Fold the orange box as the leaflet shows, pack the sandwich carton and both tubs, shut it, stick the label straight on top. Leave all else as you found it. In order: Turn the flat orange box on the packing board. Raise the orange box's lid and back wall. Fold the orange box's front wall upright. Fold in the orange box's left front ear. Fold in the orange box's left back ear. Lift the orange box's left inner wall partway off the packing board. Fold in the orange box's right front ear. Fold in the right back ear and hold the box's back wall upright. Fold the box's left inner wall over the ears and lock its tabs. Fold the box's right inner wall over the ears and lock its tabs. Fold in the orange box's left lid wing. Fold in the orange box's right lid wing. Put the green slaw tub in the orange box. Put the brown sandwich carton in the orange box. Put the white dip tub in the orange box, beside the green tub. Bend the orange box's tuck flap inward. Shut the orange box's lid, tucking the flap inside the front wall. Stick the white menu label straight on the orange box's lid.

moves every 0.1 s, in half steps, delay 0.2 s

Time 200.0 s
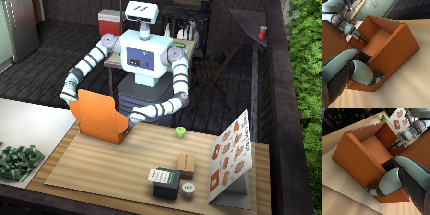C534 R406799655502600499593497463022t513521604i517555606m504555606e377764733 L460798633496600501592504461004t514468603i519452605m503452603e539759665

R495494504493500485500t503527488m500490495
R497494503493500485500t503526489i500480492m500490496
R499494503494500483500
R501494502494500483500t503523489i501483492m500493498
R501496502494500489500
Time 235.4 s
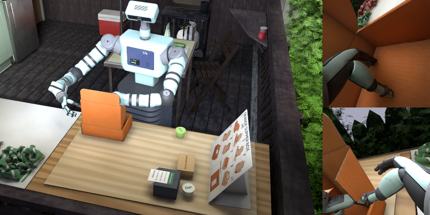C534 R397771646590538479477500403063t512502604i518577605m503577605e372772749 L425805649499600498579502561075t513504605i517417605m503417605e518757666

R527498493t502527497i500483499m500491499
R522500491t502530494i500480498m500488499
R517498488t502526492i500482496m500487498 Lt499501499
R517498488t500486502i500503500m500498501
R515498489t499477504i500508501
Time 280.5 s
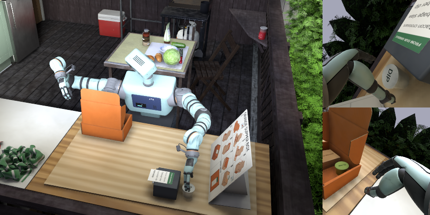C534 R381765674542589483497483401033t513517605i517563606m504562605e359786752 L545793535516596478529517594081t512513601i517410604m503407604e569766635

L502532504
L500514503
hold
hold
Lt500499502i500504502m500503502
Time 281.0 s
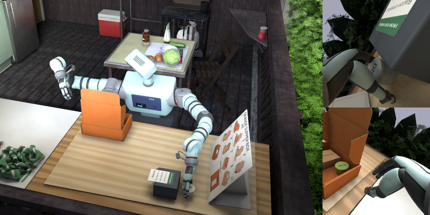C534 R380765674542589483497483402033t513517605i517563606m504562605e359786752 L545801535515596478529517594081t512513601i517409604m503407604e571769635

Lt500497502i500506502m500505502
L502498504t500496502m500505501
Lt500494502i500504500m500505500
Li500505500m500505500
Li500504500m500505500
Lt500495500i501505500m500505500
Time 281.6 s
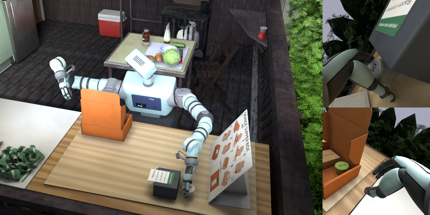C534 R380765674542589483497483401033t513517605i517563606m504562605e359786752 L544801535515596478529517594081t512510604i517416606m504413605e571770635

Lt500495500i501505500m500505500
Lt500495500i500504500m500505500
Lt500495500i500505500m500505500
Lt500495500i500505500m500505500
Lt500495500i500505500m500505500
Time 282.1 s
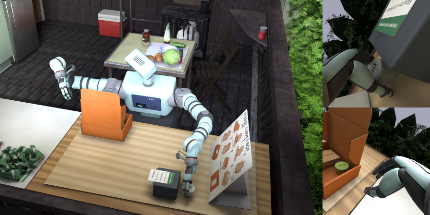C534 R380765674542589483497483401033t513517605i517563606m504562605e359786752 L545801535515596478529517594067t513502604i518424605m504421605e571770635

Lt500495500i500505500m500505500
Lt500495500i500505500m500505500
Lt500495500i500505500m500505500
Lt500501500i500499500m500505500
Lt500501500i500499500m500505500
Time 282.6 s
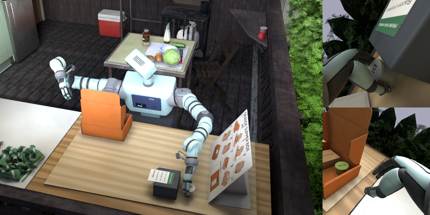C534 R380765674542589483497483401033t513517605i517563606m504562605e359786752 L544801535515596478529517594054t513495605i518430605m504429605e571770635

Lt500495500i500503500m499500500
Lt501487500i500507500m500501500
Lt501481499i499511499m500503499
Lt501482499m500505499
Lt501482498i499512498m500506499
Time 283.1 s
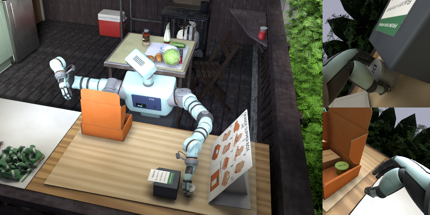C534 R380765674542589483497483401033t513517605i517563606m504562605e359786752 L545801535515596478529517594051t513494605i518431606m503431605e571770635

hold
hold
Li500511499
hold
L502496504
hold
L502496504
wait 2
L502448504
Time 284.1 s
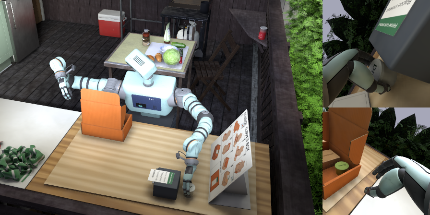C534 R380765674542589483497483401033t513517605i517563606m504562605e359786752 L545801535515596478529517594049t513493605i518431605m503432605e571769635

L500400506
L496386513500502500500
L491392522500506500500
L474422550501518501500
L459458579503530500500t500483498e562480526
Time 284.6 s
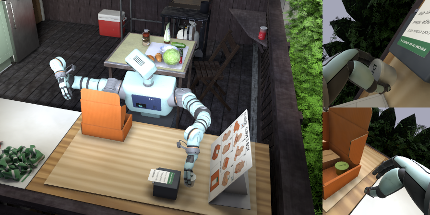C534 R380765674542589483497483402033t513517605i517563606m504562605e359786752 L543779537515596477531517593049t513493605i518431605m503432605e566760636

L453480595501536499500
L450490600504536498500
L448496601506538500500
L446496599506538500500
L446496599506538500500
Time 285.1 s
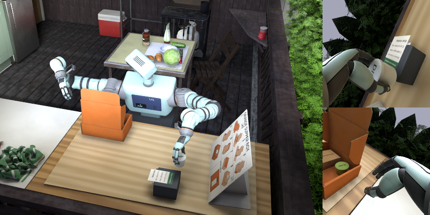C534 R381765674542589483497483401033t513517605i517563606m504562605e359786752 L530772561509596475559515579049t512493604i518431605m503432605e583757644

L448496601506538500500
L448496601506538500500
L446496599507538501500
L446496599507538501500e503492505
L447498598506538500500
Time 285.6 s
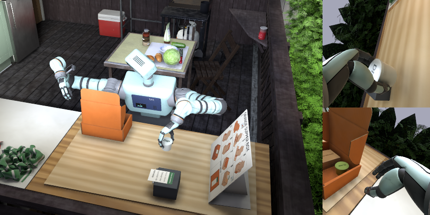C534 R381765674542589483497483401033t513517605i517563606m504562605e359786752 L514771587501597476583513554049t512493604i518431605m503432605e590757649

L448496601506538500500
L449496602506540500500
L453500603506540500500
L460502604506538500500
L466504607506538500500
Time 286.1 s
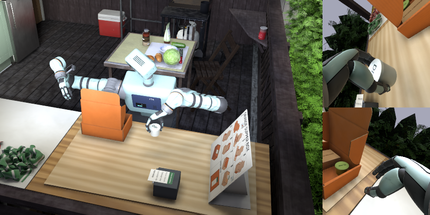C534 R380765674542589483497483401033t513517605i517563606m504562605e359786752 L501771612495598479596510525049t512493604i518431605m503432605e591755650

L469506609504538498500
L469506609504538498500e487492494
L465504605506536500500e474490487
L446504594506530500500
L426506576506522500500
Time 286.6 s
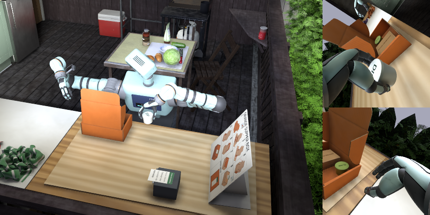C534 R380765674542589483497483401033t513517605i517563606m504562605e359786752 L491773641490598484599508491049t512493604i518431605m503432605e588754649

L410504556503512500500
L396502541
L391502534
L394504531502500504500
L395502530499500507500
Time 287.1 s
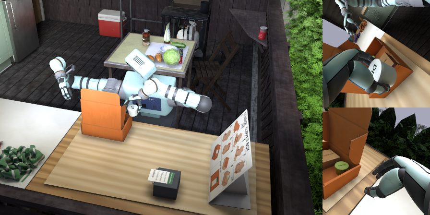C534 R380765674542589483497483401033t513517605i517563606m504562605e359786752 L468774657490599488597507478049t512493604i518431605m503432605e567749641

L394502526498500509500
L392502522495498512500
L396506517495498514500e410502511
L410530513495500514500
L428556508496500510500
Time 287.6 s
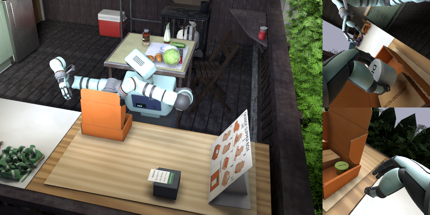C534 R380765674542589483497483401033t513517605i517563606m504562605e359786752 L438775663485598486597512478049t512493604i518431605m503432605e538746640

L456580504
L480592501499498504500
L495580503
L500556506t501487499i499509499m501504499
L502528504t500496500i500503500m500501500
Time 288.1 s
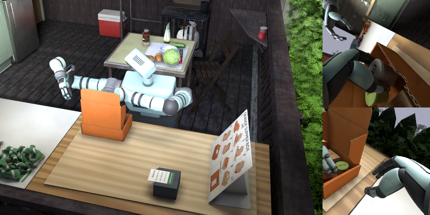C534 R380765674542589483497483401033t513517605i517563606m504562605e359785752 L423796664479596483596517478049t512493604i518431605m503432605e523756639

Lt500501500i500499500m500499500
L503498503t500501500i500498500m500499500
Lt500501500i500498500m500498500
Lt500502500i500498500m500497500
Lt500505500i500494500m500493500
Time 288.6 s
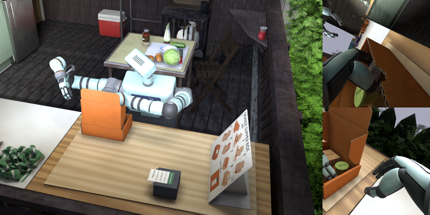C534 R380765674542589483497483402033t513517605i517563606m504562605e359785752 L423800664479596483596517478054t512496604i518429605m503430605e523758638

Lt500510500i500489500m500488500
Lt501511500i500487500m500487500
Lt501506500
hold
hold
